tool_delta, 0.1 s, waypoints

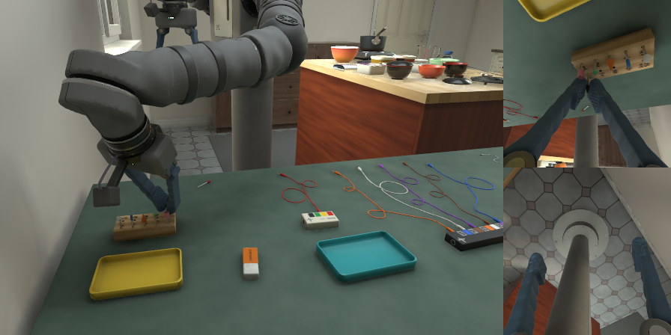R -195 125 960, 0 100 0, -96 0 27, 124. L -145 287 526, 12 87 48, -94 -6 34, 4. Camera 336, 0 39 92, 100 -1 0

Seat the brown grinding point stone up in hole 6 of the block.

R500500500 L504500506500500500498
